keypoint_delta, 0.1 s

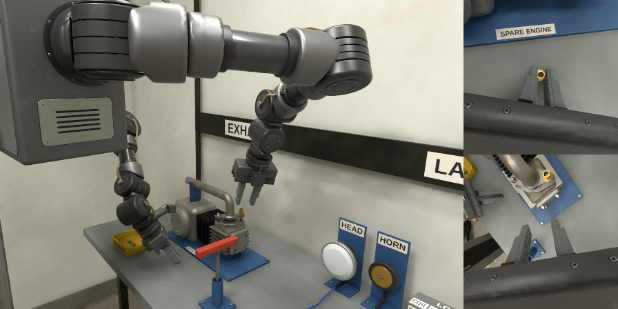R 42 330 883, -22 94 27, 95 15 26, 32. L -167 541 938, 54 82 19, 32 0 -95, 11. Camera 561, 0 22 98, 100 -1 0

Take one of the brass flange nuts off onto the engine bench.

R518500520490496496484494514 L500500500496501510503501489
